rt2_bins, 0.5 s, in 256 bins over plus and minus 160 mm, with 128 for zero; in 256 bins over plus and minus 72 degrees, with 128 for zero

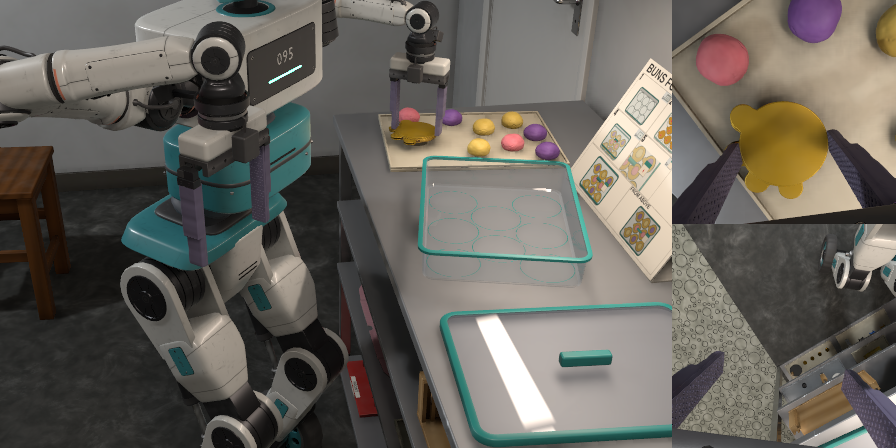R 324 -391 271, 0 0 -100, 0 100 0, 128. L 141 536 44, -1 0 -100, 98 18 -1, 93. Base. Camera 1018 -1239 901, -46 74 -49, 85 53 0

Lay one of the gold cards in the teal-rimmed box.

0 128 128 128 128 128 128 0 138 124 161 127 127 125 75 128 128 128
